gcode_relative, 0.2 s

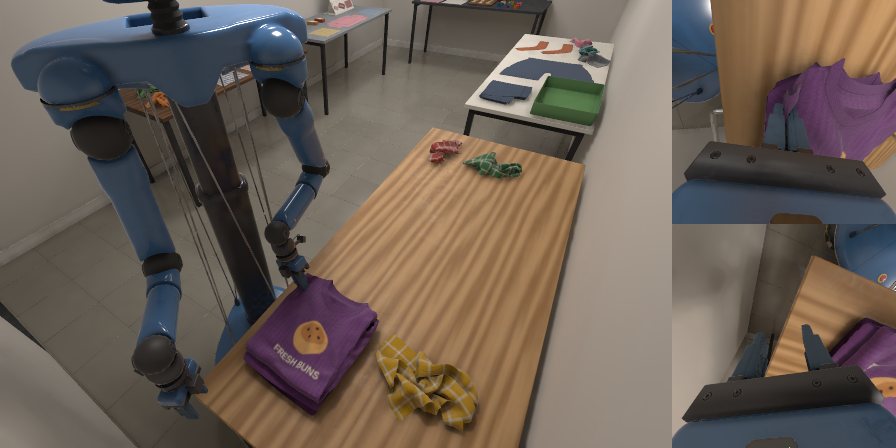R 514 -224 925, 9 5 -99, -88 48 -5, 49. L 255 144 859, 29 17 -94, 81 49 33, 7. Base. Camera 952 -16 1798, -67 28 -68, 42 91 -4

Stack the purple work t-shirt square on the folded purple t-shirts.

T2 G91 G1 X0.0 Y0.0 Z0.0 A0.0 B0.0 C0.0 S21.7
